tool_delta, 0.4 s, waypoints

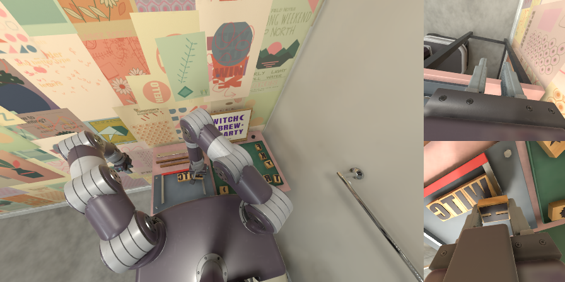R -76 831 330, -1 100 0, 100 1 -6, 49. L -506 814 364, 0 100 0, -21 0 98, 28. Base. Head -12 54. Camera 899, 0 81 58, 100 0 0

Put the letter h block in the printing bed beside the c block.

R496440500499501552490 L500500500500500500500 B500500500 E502500
